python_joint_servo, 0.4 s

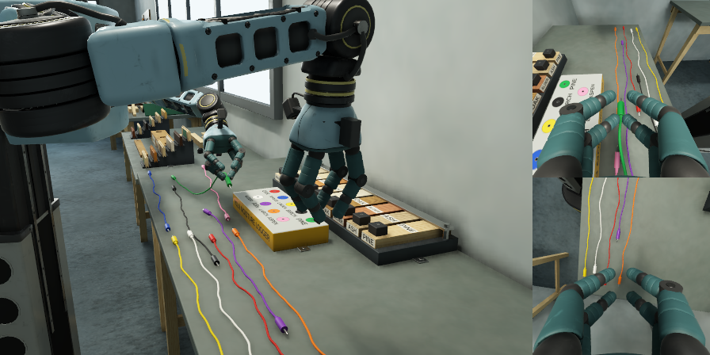R joints 67 73 -61 103 91 -98 3, 444 -361 227, -4 8 -100, 91 42 0, 14, tips 19 -15 131, 19 15 131, -19 15 131, -19 -15 131. L joints -30 71 1 134 105 -43 27, 325 140 149, 15 -81 -57, -98 -18 0, 13, tips 19 15 131, 19 -15 131, -19 -9 130, -19 9 130. Torso joints 742. Base. Camera 323 -903 419, 9 96 -27, 100 -10 -2
right.servo_j([1.173, 1.282, -1.056, 1.792, 1.581, -1.719, 0.053])
right.gripper.move(0.014)
right.move_thumb(0.019, -0.015, 0.131)
right.move_index(0.019, 0.015, 0.131)
right.move_middle(-0.019, 0.015, 0.131)
right.move_ring(-0.019, -0.015, 0.131)
left.servo_j([-0.526, 1.245, 0.016, 2.330, 1.836, -0.756, 0.463])
left.gripper.move(0.013)
left.move_thumb(0.019, 0.015, 0.131)
left.move_index(0.019, -0.015, 0.131)
left.move_middle(-0.019, -0.009, 0.130)
left.move_ring(-0.019, 0.009, 0.130)
torso.move(0.742)
base.move(0.000, 0.000, 0.000)

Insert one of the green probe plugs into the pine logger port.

right.servo_j([1.173, 1.283, -1.056, 1.792, 1.583, -1.719, 0.052])
right.move_thumb(0.019, -0.015, 0.132)
right.move_ring(-0.019, -0.016, 0.131)
left.servo_j([0.422, 0.996, -0.500, 2.295, 1.491, -1.380, 1.009])
left.move_thumb(0.019, 0.015, 0.132)
left.move_middle(-0.022, 0.001, 0.126)
left.move_ring(-0.020, -0.001, 0.126)
